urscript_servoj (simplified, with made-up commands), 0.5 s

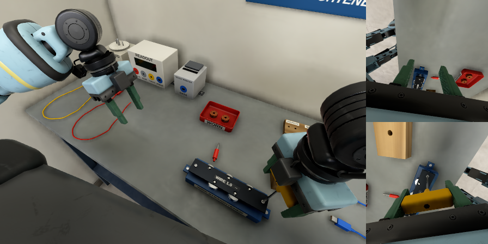R joints 125 36 -93 131 -82 87 159, 348 -113 143, 2 1 -100, -90 -44 -2, 75. L joints 86 63 -48 117 102 -98 -48, 416 273 158, -7 -33 -94, 98 -17 -1, 54. Torso joints 429. Base. Camera 174 28 484, 61 23 -76, 36 -93 0
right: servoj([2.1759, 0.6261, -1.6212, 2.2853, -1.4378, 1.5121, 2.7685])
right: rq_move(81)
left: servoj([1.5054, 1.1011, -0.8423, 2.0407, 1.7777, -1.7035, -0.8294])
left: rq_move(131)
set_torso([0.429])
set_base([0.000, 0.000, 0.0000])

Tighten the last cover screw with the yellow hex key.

right: servoj([2.1626, 0.6297, -1.5872, 2.2787, -1.4190, 1.5355, 2.2283])
right: rq_move(107)
left: servoj([1.5026, 1.1010, -0.8437, 2.0397, 1.7760, -1.7016, -0.8310])
set_torso([0.430])
set_base([0.000, 0.000, -0.0002])
